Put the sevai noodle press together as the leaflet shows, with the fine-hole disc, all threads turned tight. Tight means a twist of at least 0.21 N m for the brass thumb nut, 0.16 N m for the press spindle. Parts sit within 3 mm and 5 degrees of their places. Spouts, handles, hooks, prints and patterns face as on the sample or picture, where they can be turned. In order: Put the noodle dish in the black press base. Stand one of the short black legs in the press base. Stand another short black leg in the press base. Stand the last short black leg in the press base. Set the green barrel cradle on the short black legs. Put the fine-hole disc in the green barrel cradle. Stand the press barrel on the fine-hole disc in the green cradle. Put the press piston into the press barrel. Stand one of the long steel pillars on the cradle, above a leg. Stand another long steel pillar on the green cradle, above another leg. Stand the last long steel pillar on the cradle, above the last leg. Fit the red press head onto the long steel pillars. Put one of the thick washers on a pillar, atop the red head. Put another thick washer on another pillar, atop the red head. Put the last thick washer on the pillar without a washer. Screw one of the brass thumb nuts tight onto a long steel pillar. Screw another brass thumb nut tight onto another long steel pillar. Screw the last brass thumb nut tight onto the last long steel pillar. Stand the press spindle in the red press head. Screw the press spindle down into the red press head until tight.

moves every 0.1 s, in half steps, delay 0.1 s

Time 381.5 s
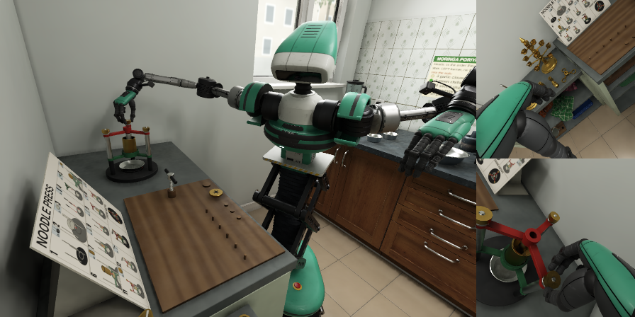C523 R369577525500600500458500409026t515526624i524566625m506567625r490540566l478539560e457542559 L611556375501600500590499543096t515512623i521394624m504394625r487393622l472396602e681532447

R500500504503464501500t501510498i499496499m500497499r500501499l501500498
R500506504502468499500t502519494i498491497m500493497r500500497
R500502500502474499500t501518494i499490497m499492497l501500497
Rt500517495i499489497m500491497r500500497
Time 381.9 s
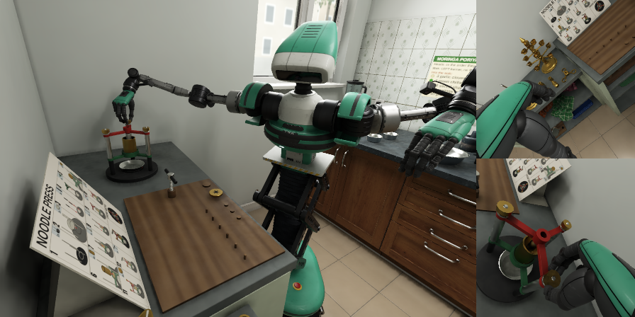C523 R370577525500600500479500402022t516529624i524565625m506566624r490540564l479539558e451549548 L612556375501600500590499543096t515512623i521394624m504394625r487393622l472396602e681532447

Rt500516496m500492498r500500497l501500497
R500500500i499492498m500493498r500500497
Rt500515496m500494498r500500497l500500498
Rt501514496i499494498m500495498r500501497l500500498
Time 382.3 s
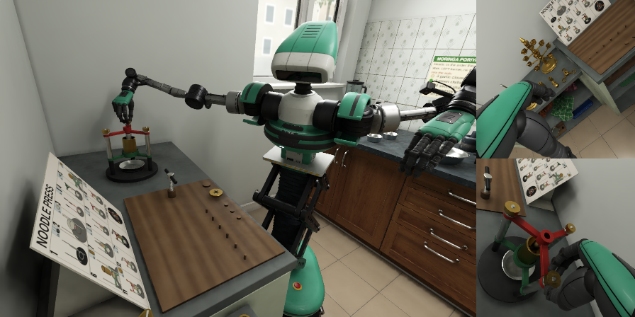C523 R370577525501600500485500401021t515528624i524563625m506565624r490540560l479539555e450548543 L612556375501600500590499543096t515512623i521394624m504394625r487393622l472396602e681532447

Rt501512497i499496499m500496499l500501498
Rt501511497m500497499r500501498l500501498
R497502503503510501500t501510497
R497502503503524501500t501510498i499496499r500501499l500501499
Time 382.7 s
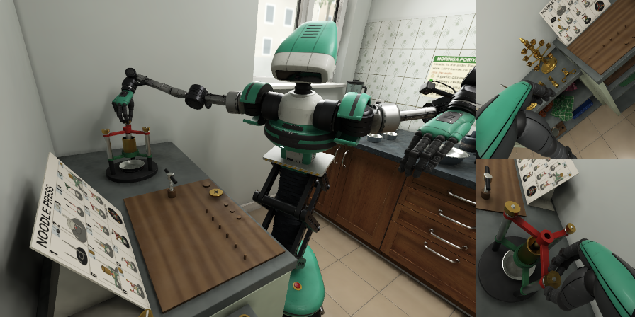C523 R370577525501600500485500401022t514528624i524564625m506565625r490541557l479540552e450549545 L612556375501600500590499543096t515512623i521394624m504394625r487393622l472396602e681532447

R498500505501532502500
R498498501500536500500t501511498i499495499m500495499r499501499l500501499
R499500498500538500500r499501499
R499502498499540498500t502509497
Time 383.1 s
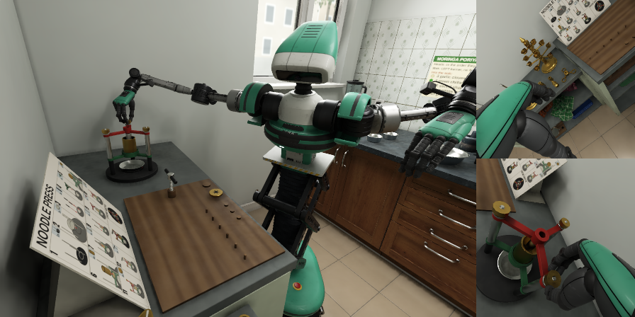C523 R370577525500600501465501406022t514529624i524564625m506566625r490542556l478541551e457541558 L612556375501600500590499543096t515512623i521394624m504394625r487393622l472396602e681532447

R500502500500554500500t502509498i499496499m500496499r500501499
R498502501500582500500t502507498m500497499
R501502502500604500500i500497499
R501502502498610501500e547386493
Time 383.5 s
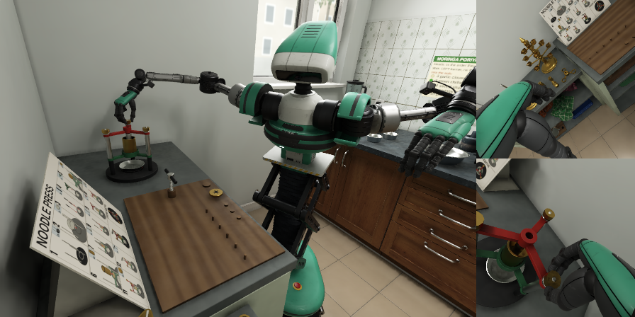C523 R370576525500600501428501431022t515528624i524564625m507566625r490543556l478541551e467525566 L612556375501600500590499543096t515512623i521394624m504394625r487393622l472396602e681532447

R500502500500600500500
R502502499500576500500t501508498i499495498m499495498
R502502499500554500500t501509498i498494498m499494498
R500502500500542500500t501510498
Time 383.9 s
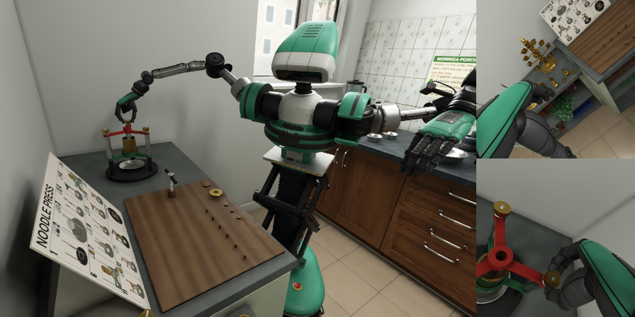C523 R370576525499600501402499481022t515529624i524565625m506567625r490543556l478541551e471510560 L612556375501600500590499543096t515512623i521394624m504394625r487393622l472396602e681532447

R500502500500540500500t501511497i499493498m500493498e499458446
R500502500500538500500t502513497i499492498
R502502499502544499500t501512497e496474450
R501502497501570497500i499493498e484490452
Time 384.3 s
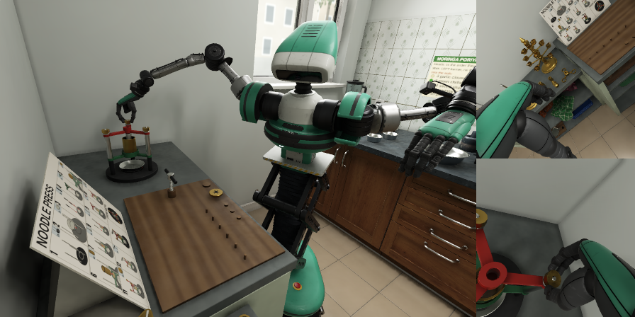C523 R369575525498600500401498512021t515529624i524564625m506566625r490543556l478541551e470501548 L612556375501600500590499543096t515512623i521394624m504394625r487393622l472396602e681532447

R499502498499596498500e468512455
R500500500500612500500t502510498e456524443
R500500500500616500500t502509498i499494499m500494498
R500500500502618499500
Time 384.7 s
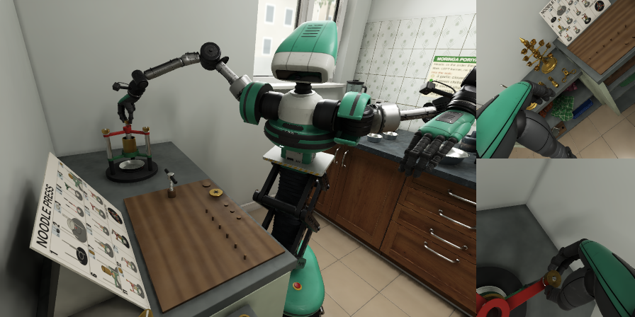C523 R369575524498600500428499569022t515529624i524564625m506566625r490543556l478541551e463504536 L612556375501600500590499543096t515512623i521394624m504394625r487393622l472396602e681532447

R499502498500614500500
R501502497500588500500t501508498i498495499m500495499
R502502499499560498500t501507498
R502502499499542498500i499496499m500496499
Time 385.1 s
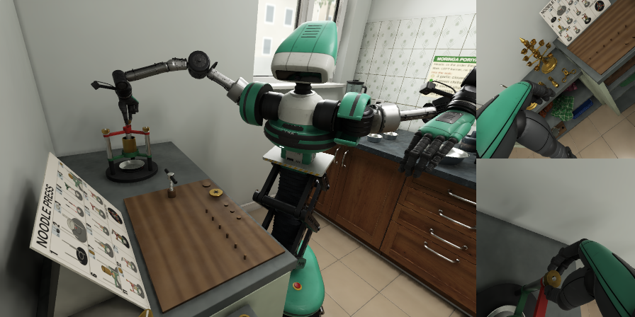C523 R369575523498600501488499599022t515529624i524565626m507567625r490543556l478541551e454514521 L612556375501600500590499543096t515512623i521394624m504394625r487393622l472396602e681532447

R500502500499538498500t500506499
R500502500500538500500t500506499
R502502499500536500500t500504499i499497499m500497499
Rt500502500i500499500m500499500
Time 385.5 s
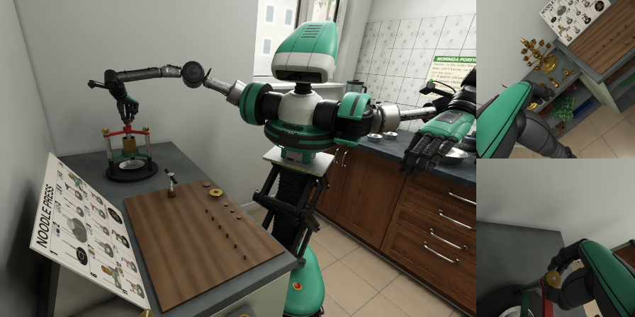C523 R369575523498600501516499599022t515528624i524565626m507566625r490543556l478541551e450525514 L612556375501600500590499543096t515512623i521394624m504394625r487393622l472396602e681532447

R502502499499502498500t500500499i500501500m500501500
R500502500499474498500t500499500i500501500m500501500
R500500500500450500500t500498500i500502500m500502500e528418540
R502498499498438501500t500497500i500502500m500503500
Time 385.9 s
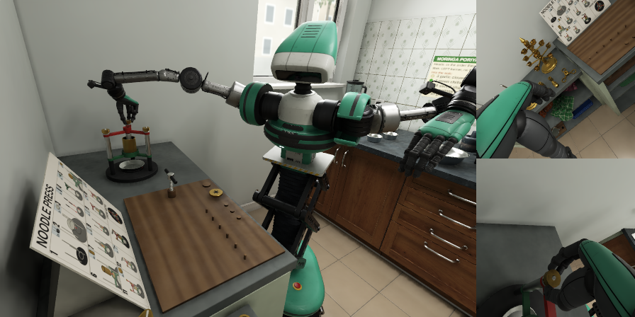C523 R369576523499600501512499599026t516527624i524567626m507568625r490543556l478541551e451520517 L612556375501600500590499543096t515512623i521394624m504394625r487393622l472396602e681532447

R503496501498428501500i500503500m500503500
R501498502500408500500m500501500
R500498500501390502500r500500501e554438596
R502500499500382500500i499501500r500498503l500499501
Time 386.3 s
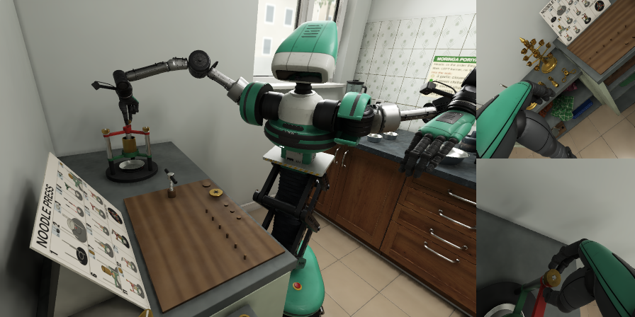C523 R369575524499600501467499594031t516525624i524570626m507571625r490543556l478541551e458509527 L612556375501600500590499543096t515512623i521394624m504394625r487393622l472396602e681532447

R503500501500396500500t500499500r500498506l501498505
R502500499500424500500r500499504l500499504e530496570
R500500500501450502500r500501505l500499503
R498498501501460502500r500500504l500500502
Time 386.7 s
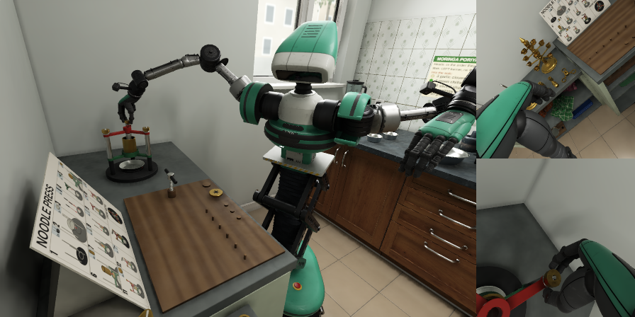C523 R370576524499600501412499547032t516524624i523571626m507570625r490541561l478540555e467504547 L612555375501600500590499543096t515512623i521394624m504394625r487393622l472396602e682532447

R500500500500462500500r500500502
R501498502498462501500r500500502l501500502
R501500502498462501500r500500502
R499498503500462500500l500500502
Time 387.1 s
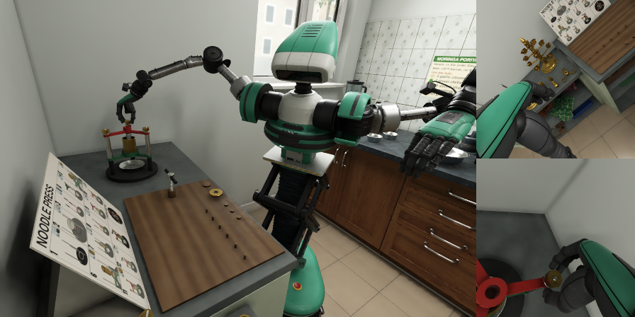C523 R370576525498600501403498522032t516524624i523571626m507570625r490541565l479539557e470507555 L612556375501600500590499543096t515512623i521394624m504394625r487393622l472396602e681532447

R500500500500462500500r500499501l500500502
R498498501500462500500
R500500500500462500500
R501500502500462500500
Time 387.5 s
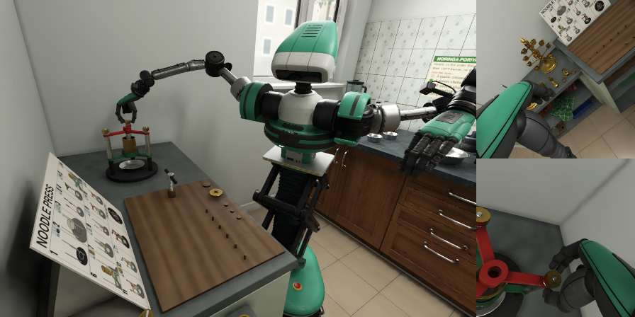C523 R370576525499600501400499499032t516524624i523571626m507570625r490540566l478539559e470511560 L612556375501600500590499543096t515512623i521394624m504394625r487393622l472396602e681532447

R501500502500460500500
R499500503500460500500
R498500501500462500500
R500500500500462500500
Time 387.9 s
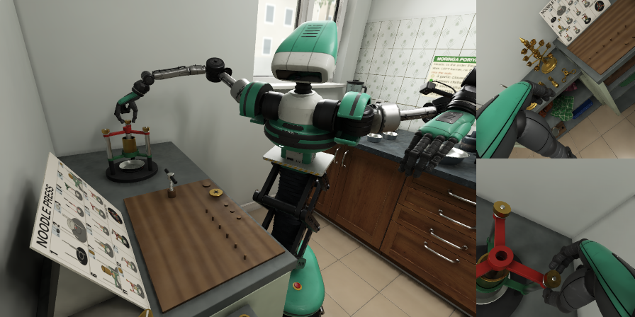C523 R370576525499600500405499470032t516524624i523571626m507570625r490540566l478539559e470520566 L612556375501600500590499543096t515512623i521394624m504394625r487393622l472396602e681532447

R502500499500460500500
R500500500500460500500
R499500503502448499500
R499500503502422499500
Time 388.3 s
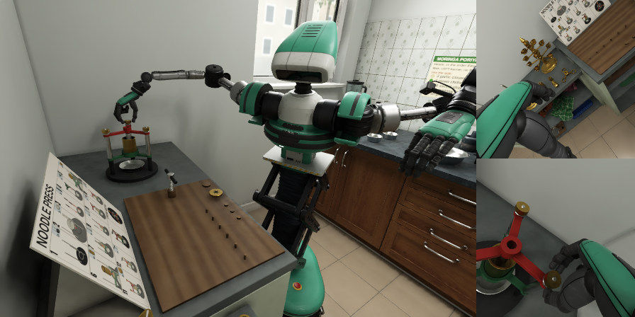C523 R370577525499600500416500445032t516524624i523571626m507570625r490540566l478539559e467528568 L612556375501600500590499543096t515512623i521394624m504394625r487393622l472396602e681532447

R498498501500410500500t499503500i500494499m500495500
R499500498500426500500
R500500500501446502500t500504501i500495500m500495500
R501498502501458502500t500500501
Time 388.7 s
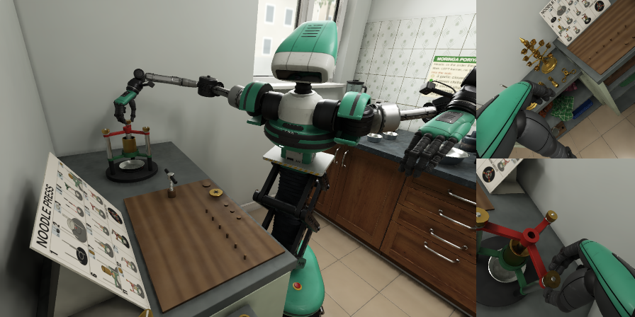C523 R370577525500600500455500411026t515526624i524566625m507566625r490540566l478539559e458541560 L611556375501600500590499543096t515512623i521394624m504394625r487393622l472396602e681532447

R500500504501462502500t501507498i500497499m499497498r500500499
R500504504502466499500t501515495i499493497m499493496r500500497l500500497
R501504502502470499500t501515495i499492497m499492496l501500497
R504500498501480497500t499514496i499491497m500491497r500500497
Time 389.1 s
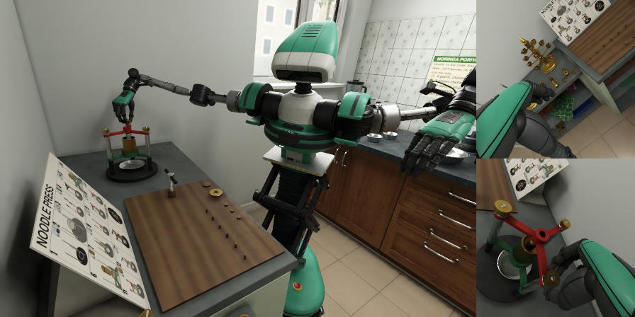C523 R370577525500600500480500402022t516529624i524566625m506565624r490540564l478539558e451549546 L612556375501600500590499543096t515512623i521394624m504394625r487393622l472396602e682532447

R502500499502494499500t499517495i499490497m500491497r500500497l501501498
R501500502502512499500t500518495m500490498l501500498
R500500504503526501500i498492498m500491497r500500497l500500498
R501498502503534501500t501517495r500500497l500500498
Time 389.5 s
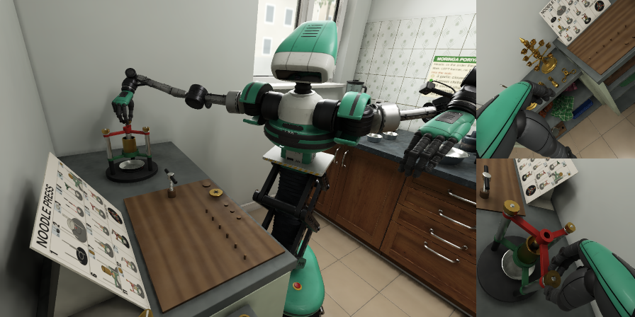C523 R370578525500600500481500402021t515529624i524564624m506565625r490540561l479540555e452549549 L612556375501600500590499543096t515512623i521394624m504394625r487393622l472396602e681532447

R500498500500536500500t501515496m500491497l500500498
R501498497499538498500t501513496i499493498m500492497r500501498l500501498
R500500500497540499500t501512497r500501498l500501498
R500500500500558500500t501511497i499494499m500493498
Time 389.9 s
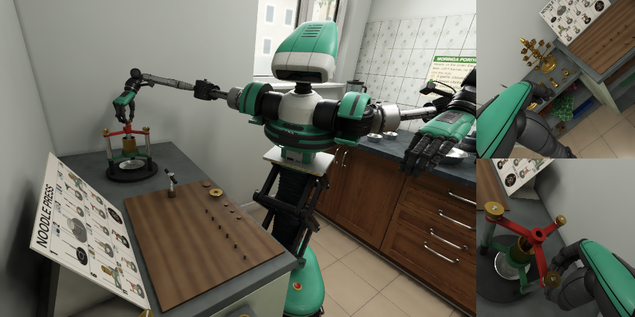C523 R370577525500600501457501410022t514528624i524564625m506565625r490540558l479540552e459537561 L612556375501600500590499543096t515512623i521394624m504394625r487393622l472396602e681532447

R502500499500584500500t500507499i499497500m500495499r499501499l500501499
R502500499498590501500t500507498m500496499
R502500499498570501500r500502499
R502502499500548500500
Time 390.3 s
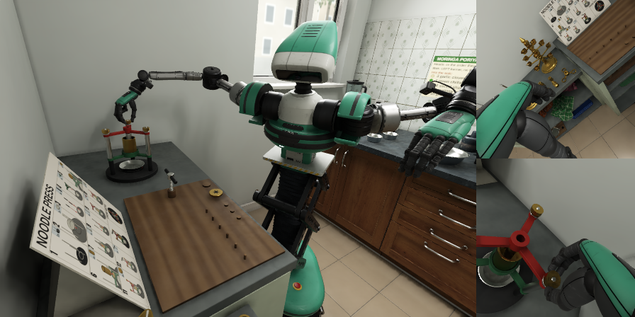C523 R369576525499600501418500443023t514528624i524564625m506566625r490541557l478542551e468522566 L612556375501600500590499543096t515512623i521394624m504394625r487393622l472396602e681532447

R502502499500540500500
R503500501500540500500t502508498m500494498
R503500501500540500500t502509498i499496499
R500500500501538497500t502509498
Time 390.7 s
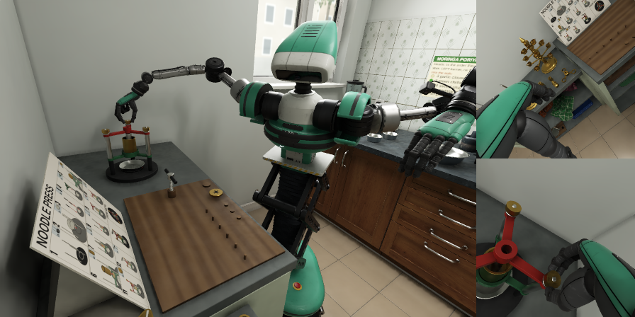C523 R369576525498600500405499468023t514528624i524565625m506566625r490543556l478542551e471514563 L612556375501600500590499543096t515512623i521394624m504394625r487393622l472396602e681532447

R502500499501538497500i499495498m500493498e502454458
R502500499500532500500
Rt502508498m500494498
R502500499t502510498m500493498
